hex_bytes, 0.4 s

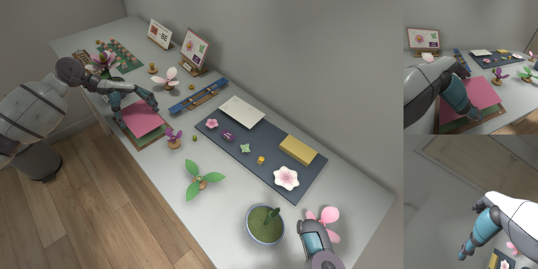R 160 187 12, 31 -7 95, 95 -2 -31, 119, tips 21 -14 152, 30 130 154, 6 130 155. L -227 572 522, 42 78 -47, -81 8 -58, 111, tips 21 6 153, 29 -125 155, 6 -125 154. Camera 1473, 1 79 61, 100 -1 0

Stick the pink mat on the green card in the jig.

8008018008008008000008008008008008008008008008007908078A07F880380C320800800800800800800800800800
